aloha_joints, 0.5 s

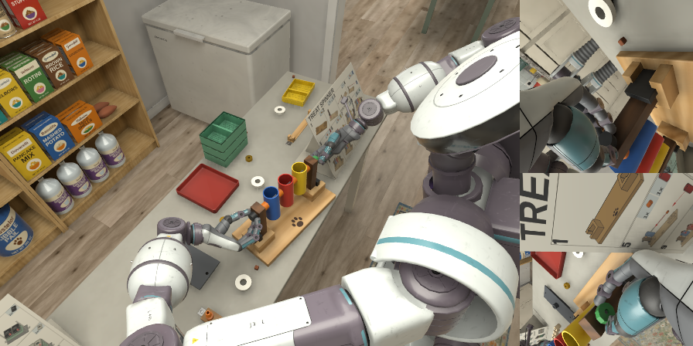R joints 68 94 -86 129 135 -19 75, 459 -258 985, 20 98 0, 34 -7 -94, 0, tips 5 44 153, 39 74 155, 9 54 89. L joints 102 49 -113 96 -22 78 -49, 528 77 982, -20 -98 0, 85 -18 49, 18, tips 21 -37 153, 34 -74 154, 9 -76 154. Torso joints 508. Base. Camera 138 541 1907, 38 -53 -76, -84 -53 -6
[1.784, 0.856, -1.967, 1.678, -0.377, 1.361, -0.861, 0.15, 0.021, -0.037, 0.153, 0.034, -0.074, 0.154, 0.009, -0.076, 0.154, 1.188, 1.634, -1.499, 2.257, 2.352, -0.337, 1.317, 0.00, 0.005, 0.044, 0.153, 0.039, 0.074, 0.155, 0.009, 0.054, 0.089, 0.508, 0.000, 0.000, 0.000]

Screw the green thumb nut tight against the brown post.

[1.784, 0.856, -1.967, 1.678, -0.377, 1.360, -0.861, 0.03, 0.022, -0.057, 0.147, 0.032, -0.065, 0.151, 0.009, -0.066, 0.150, 1.188, 1.635, -1.499, 2.257, 2.353, -0.337, 1.316, 0.00, 0.023, 0.048, 0.150, 0.026, 0.070, 0.152, 0.009, 0.054, 0.089, 0.508, 0.000, 0.000, 0.000]
